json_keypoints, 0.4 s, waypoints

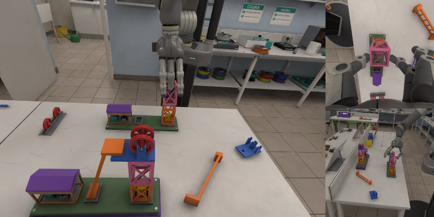R 440 42 225, 6 12 -99, 94 32 10, 51, tips 0 -39 176, 30 94 176, 0 36 178, -30 95 176. Camera 1021 162 521, -79 -19 -59, -29 95 8
{"arm": {"points": [431.9, 27.2, 343.5, 406.0, 30.3, 221.1, 473.3, 53.1, 228.2], "thumb": [0.0, -38.6, 175.6], "index": [30.3, 94.4, 176.3], "middle": [0.0, 36.1, 177.9], "ring": [-30.3, 94.8, 176.2]}}

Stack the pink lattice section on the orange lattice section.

{"arm": {"points": [431.0, 25.6, 334.7, 412.6, 31.2, 213.0, 464.7, 49.1, 218.6], "thumb": [0.0, -31.8, 174.5], "index": [30.3, 94.0, 176.4], "middle": [0.0, 26.5, 176.0], "ring": [-30.3, 95.6, 176.0]}}
